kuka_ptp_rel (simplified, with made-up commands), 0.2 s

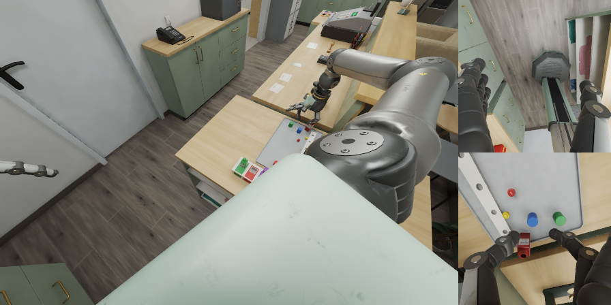R joints 51 91 -71 67 -70 9 64, 331 -739 979, 3 0 -100, 100 7 3, 41, tips 0 -30 145, 23 103 129, 0 28 147, -23 102 129. L joints 144 40 -132 110 -74 35 -121, 491 268 1253, 0 0 -100, 0 -100 0, 126, tips 0 76 145, 23 -74 147, 0 -74 147, -23 -74 147. Torso joints 865. Base. Head -38 57. Camera 109 -45 1578, 43 -33 -84, -62 -79 0

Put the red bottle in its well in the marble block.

R: PTP_REL {A1 0.52, A2 -4.29, A3 1.01, A4 -14.74, A5 -2.27, A6 1.48, A7 -7.66}
R: GRIP(41.2)
